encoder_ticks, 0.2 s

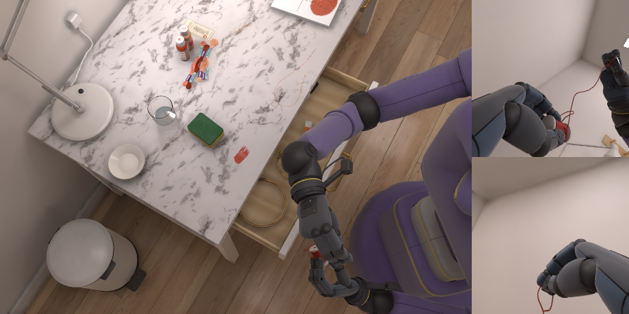R joints 59 11 -28 88 108 -54 -18, 524 26 1165, -25 89 -39, 44 46 77, 0, tips 17 40 105, 26 41 107, 7 41 107. L joints 19 3 -29 85 -2 29 97, 533 7 969, 24 -89 38, -84 -39 -38, 8, tips 19 -27 105, 26 -50 106, 7 -50 106. Torso joints 311. Camera 675 90 1976, -2 -34 -94, -97 25 -7
2724,2173,1726,3045,3278,1435,1841,0,17,40,105,26,41,107,7,41,107,2265,2080,1719,3011,2025,2382,3150,8,19,-27,105,26,-50,106,7,-50,106,311

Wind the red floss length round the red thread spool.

2773,2185,1706,3042,3302,1449,1848,0,23,78,80,26,15,86,7,25,97,2264,2080,1719,2991,2026,2404,3149,0,18,-40,101,26,-40,102,7,-44,104,311
